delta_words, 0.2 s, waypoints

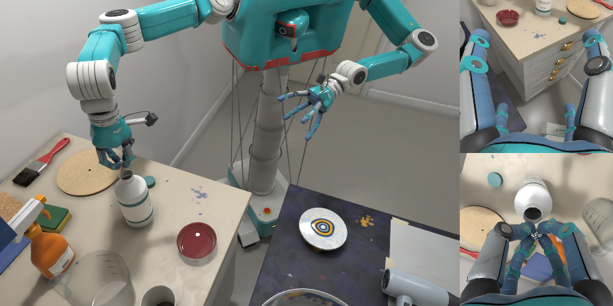R -242 523 480, 1 100 -1, -51 0 -86, 11, tips 0 -12 123, 12 0 123, 0 13 123, -12 0 123. L 203 579 712, -78 44 -45, -61 -69 38, 126, tips 0 73 123, 73 0 123, 0 -73 123, -73 0 123. Camera 760, 1 72 70, 100 -2 0

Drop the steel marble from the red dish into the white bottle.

R left 13 up 4 away 5 ccw 4 close 11t500510494i486500492m500484491r515500491 L left 9 down 22 near 8 tipnear 7 cw 1 tipleft 5
